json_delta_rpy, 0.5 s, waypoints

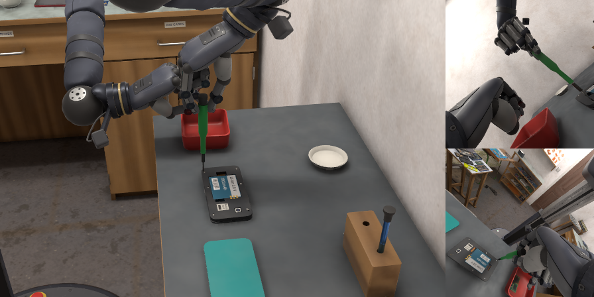R 419 -47 1022, -4 5 -100, -95 -32 3, 1, tips 16 37 124, 16 61 125, 7 45 63, -10 43 56, -22 42 51. L 409 65 961, 83 26 -49, -51 2 -86, 0, tips 21 -44 81, 17 -48 124, 6 -44 74, -10 -40 66, -23 -38 60. Base. Camera 509 -868 1489, -6 83 -56, 100 7 -1

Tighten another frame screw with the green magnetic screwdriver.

{"right": {"position": {"x": 0.6, "y": -1.3, "z": 1.0}, "rotation": {"roll": 0.0, "pitch": -0.2, "yaw": 0.0}, "grip": 0.00, "thumb": {"thumb_x": 2.4, "thumb_y": 18.3, "thumb_z": -6.4}, "index": {"index_x": 2.3, "index_y": -17.2, "index_z": -5.9}, "middle": {"middle_x": 0.0, "middle_y": 0.1, "middle_z": 0.0}, "ring": {"ring_x": -0.2, "ring_y": -0.6, "ring_z": -0.4}, "little": {"little_x": 0.6, "little_y": -0.7, "little_z": 0.6}}, "left": {"position": {"x": -0.1, "y": 0.1, "z": 0.0}, "thumb": {"thumb_x": -0.1, "thumb_y": 0.1, "thumb_z": -0.1}, "index": {"index_x": -0.4, "index_y": 0.2, "index_z": 0.6}, "middle": {"middle_x": -0.1, "middle_y": -0.2, "middle_z": 0.7}, "ring": {"ring_x": 0.3, "ring_y": 0.1, "ring_z": -0.3}, "little": {"little_x": 0.0, "little_y": 0.0, "little_z": -0.1}}, "base": {"forward": 0.2, "left": -0.1, "turn_left": 0.0}}
